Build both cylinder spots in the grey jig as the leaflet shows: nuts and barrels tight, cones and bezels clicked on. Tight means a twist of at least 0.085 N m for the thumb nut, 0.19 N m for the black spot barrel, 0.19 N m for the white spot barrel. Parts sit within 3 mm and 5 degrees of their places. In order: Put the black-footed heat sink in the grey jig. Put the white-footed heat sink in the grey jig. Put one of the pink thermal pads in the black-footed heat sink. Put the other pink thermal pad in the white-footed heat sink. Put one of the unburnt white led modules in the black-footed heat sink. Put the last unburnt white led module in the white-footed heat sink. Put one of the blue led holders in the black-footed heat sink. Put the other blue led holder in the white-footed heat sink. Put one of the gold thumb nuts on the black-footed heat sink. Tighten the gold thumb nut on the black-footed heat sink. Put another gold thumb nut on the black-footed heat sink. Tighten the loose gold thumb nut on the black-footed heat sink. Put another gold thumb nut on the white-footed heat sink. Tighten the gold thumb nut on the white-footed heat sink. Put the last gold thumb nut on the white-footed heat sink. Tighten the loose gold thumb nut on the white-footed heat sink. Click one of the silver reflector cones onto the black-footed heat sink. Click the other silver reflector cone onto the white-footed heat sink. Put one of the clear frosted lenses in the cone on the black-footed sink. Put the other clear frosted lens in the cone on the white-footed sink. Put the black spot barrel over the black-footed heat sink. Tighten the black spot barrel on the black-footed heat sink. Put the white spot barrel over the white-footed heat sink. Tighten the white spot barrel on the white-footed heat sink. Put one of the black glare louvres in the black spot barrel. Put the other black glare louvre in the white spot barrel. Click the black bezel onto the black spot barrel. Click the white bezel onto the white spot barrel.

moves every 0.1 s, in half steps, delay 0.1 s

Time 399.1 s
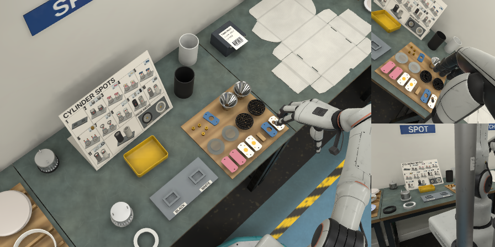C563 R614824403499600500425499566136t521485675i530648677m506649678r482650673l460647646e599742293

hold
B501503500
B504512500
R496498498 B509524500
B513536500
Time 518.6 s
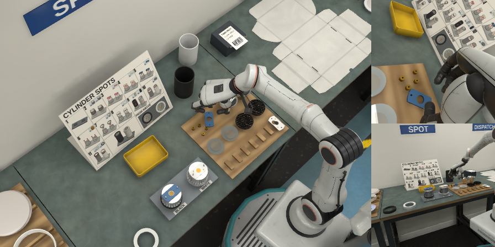C563 R543876451499600501400499502027t524533655i523600656m509562606r486557594l470555584e630781371

hold
hold
R503510499
R503520499
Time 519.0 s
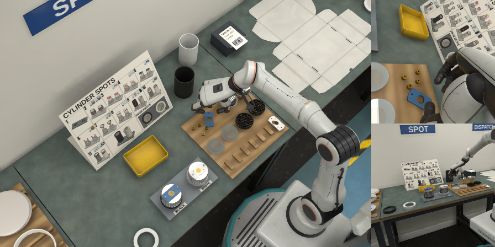C563 R543876451499600500400499495027t524533655i523600656m509562606r486557594l470555584e628782374

R501532498
R501540498
R501542498
R503538499
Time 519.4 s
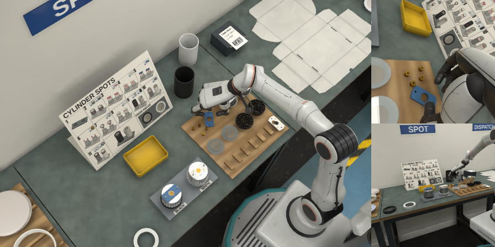C563 R543883451500600500400500495027t524533655i523600656m509562606r486557594l470555584e627782375

R503532499
R503526499
R501518498
R501512498
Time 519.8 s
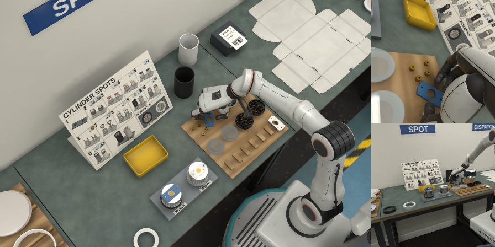C563 R543891451500600500400500495027t524533655i523600656m509562606r486557594l470555584e626783378

hold
R503502499500498500500t499499501
Rt500503499i501496500m500500498r500500499l500500499
Rt500505498i501494499m500499495r500500496l501500496
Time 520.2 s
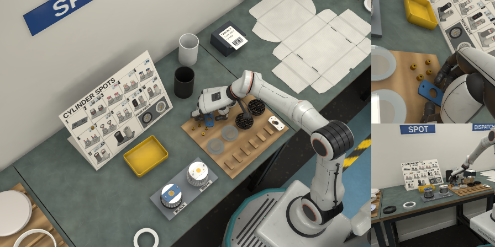C563 R543892450499600500400499495027t524533655i524600656m509562606r486557594l470555584e625783378

Rt501507498i501493499
Rt500505499i500495499m500500495r500500496l501501496
Rt500504500i500496500m500500495r500500496l501501496
Rt500502500i500498500m500500496r500500496
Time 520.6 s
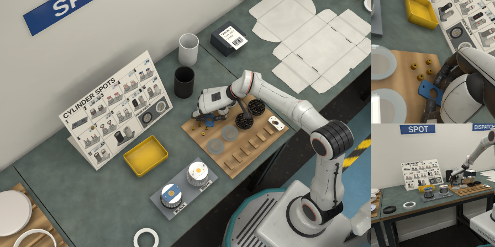C563 R543892450499600500400499494017t524539653i525593654m509561600r486557589l470556580e625784379

Rt500501500i500499501m500500496r500501496l500501497
Rt500502500i500498500m500501497
Rr499502498
Rt500503500i500497500m500501500
